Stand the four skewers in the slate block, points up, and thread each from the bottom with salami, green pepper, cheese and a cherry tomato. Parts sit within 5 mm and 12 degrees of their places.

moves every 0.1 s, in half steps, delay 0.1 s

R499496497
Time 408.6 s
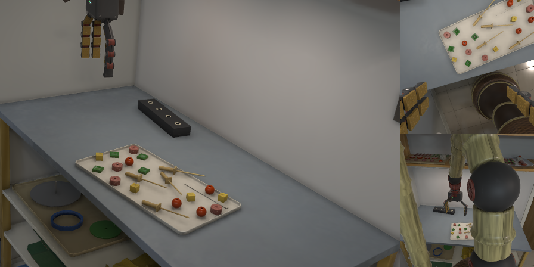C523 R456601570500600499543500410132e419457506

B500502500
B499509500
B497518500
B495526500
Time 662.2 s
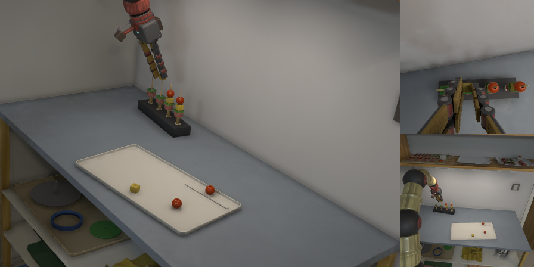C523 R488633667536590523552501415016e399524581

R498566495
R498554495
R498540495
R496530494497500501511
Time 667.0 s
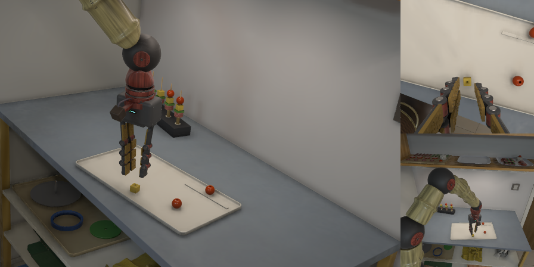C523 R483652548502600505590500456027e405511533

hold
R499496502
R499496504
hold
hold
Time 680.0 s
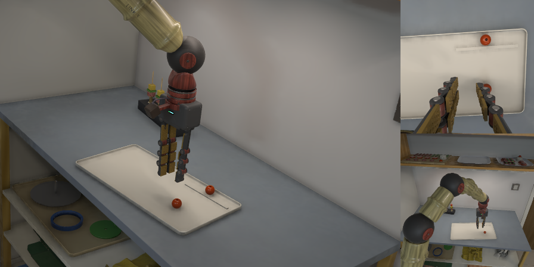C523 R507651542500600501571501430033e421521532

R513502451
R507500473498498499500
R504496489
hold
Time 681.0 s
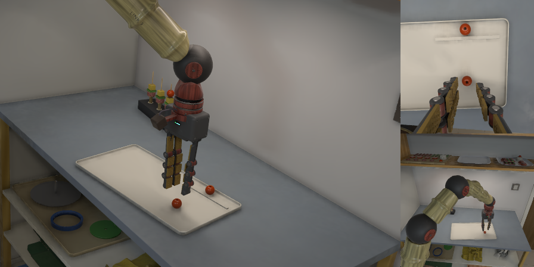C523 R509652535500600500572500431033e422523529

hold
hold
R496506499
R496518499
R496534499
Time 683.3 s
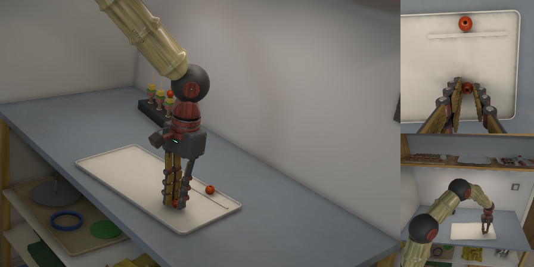C523 R509662535500600500572501431020e426527529

R499458504
R495446507
R495440517
R494446526
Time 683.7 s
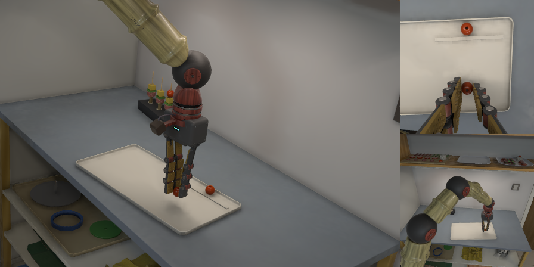C523 R508652537500600500572500431020e422522530

R495460524
R498474516
R497488507
hold
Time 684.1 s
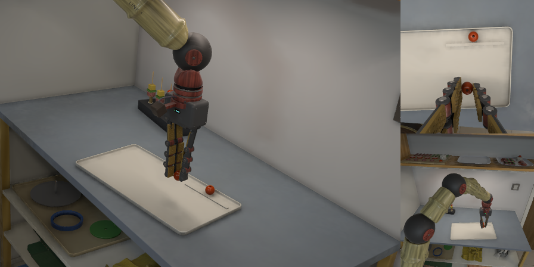C523 R508647540500600500572500431020e420520531

hold
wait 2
R500494511
R503490525
R509486547
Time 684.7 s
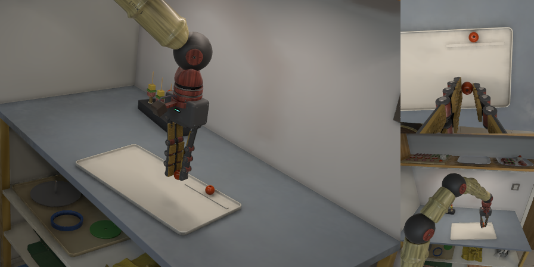C523 R508646542500600500572500431020e420520532

R513482565
R516476588
R522472601
R522472608502502501500
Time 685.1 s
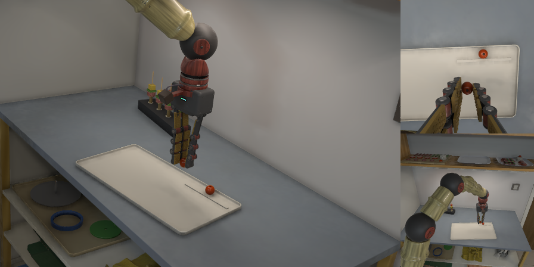C523 R512643557500600500572500431020e422522540

R522472608
R522470608
R522470608
R522472608
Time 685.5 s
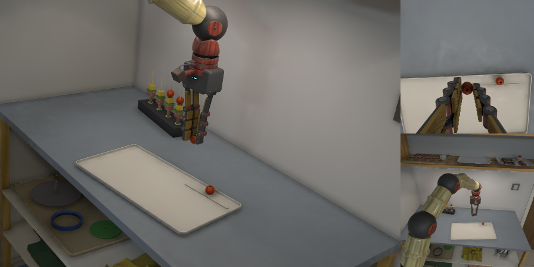C523 R517637580499600500572501430020e426528551

R520474607
R515474607
R510472610
R501472610
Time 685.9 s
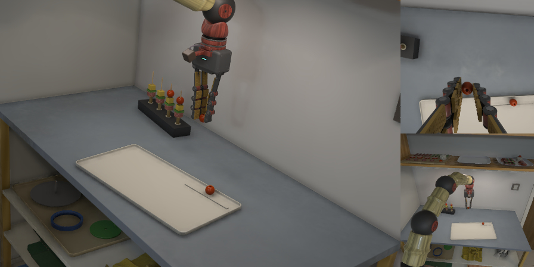C523 R522632604499600500571501430020e430536563

R493474609500498500500
R485476608
R477478607
R466480603
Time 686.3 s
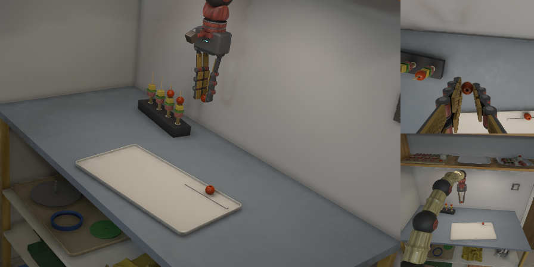C523 R520627628499600499572500431020e431546576

R454480598503498499500
R445482594
R436484591
R426488583
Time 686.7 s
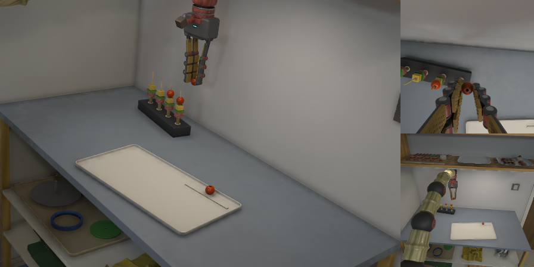C523 R510624650499600500573500431020e426550587

R421490574
R424492560
R436494548
R454496529
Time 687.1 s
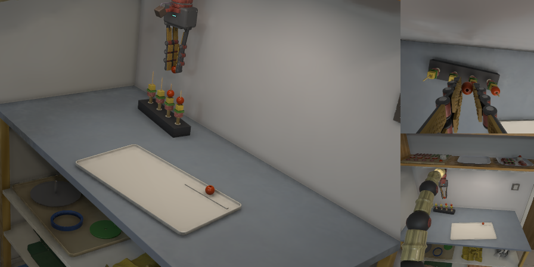C523 R495623665500600500573500431020e418546593

R473496515500500500500
R485496505
hold
hold
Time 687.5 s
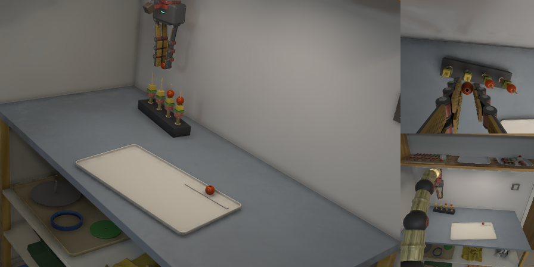C523 R489623669500600499573499431020e416545594

hold
hold
hold
R499496493
R499496491
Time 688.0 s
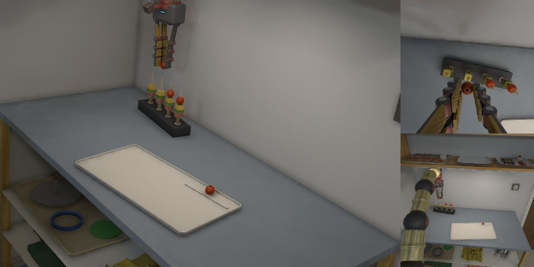C523 R490623669500600500573500431020e416545594

hold
hold
hold
R497504497
